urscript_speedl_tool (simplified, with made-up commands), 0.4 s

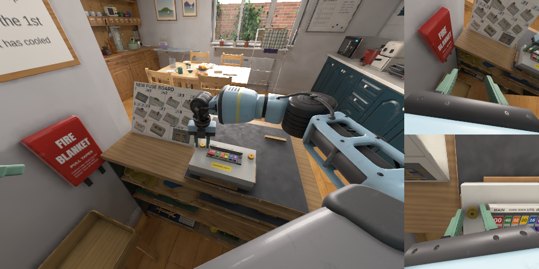R 1 435 446, 0 100 0, 100 0 -10, 38. L -415 229 166, 6 74 66, 100 0 -9, 62. Base. Head -20 40. Camera 530, 0 64 77, 100 0 0

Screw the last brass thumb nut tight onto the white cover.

right: speedl(in_tool([-0.002, 0.005, -0.052, 0.00, 0.00, 0.00]), a=5)
right: rq_move(166)
left: speedl(in_tool([0.000, 0.000, 0.000, 0.00, 0.00, 0.00]), a=5)
left: rq_move(111)
set_base([0.000, 0.000, 0.000])
set_head([0.00, 0.00])
